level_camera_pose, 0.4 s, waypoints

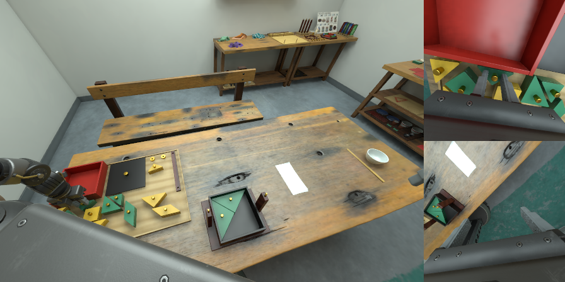R 549 339 162, 0 100 0, 96 0 -28, 110. L -608 733 268, 0 100 0, 97 0 26, 28. Base. Head 16 48. Camera 1548, 0 74 67, 100 0 0
R637585291500600500596500472110 L348683317500600500597500526028 B500500500 E500500

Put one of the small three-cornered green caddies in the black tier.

L348683317500600500597500526000
